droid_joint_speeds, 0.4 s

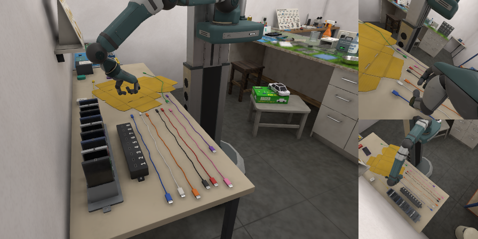R joints 76 80 46 88 -162, 165 -531 136, -18 -6 -98, 1 100 -7, 6, tips 17 32 106, 18 62 108, 6 43 74. Torso joints 777. Base. Camera 1097 -653 556, -80 31 -51, 37 93 0

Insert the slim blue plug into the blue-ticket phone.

[0.00, 0.04, -0.04, 0.00, 0.00, 0.93, 0.000, 0.000, 0.000, 0.000, 0.000, 0.000, 0.000, 0.000, 0.000, -0.066, 0.000, 0.000, 0.000]
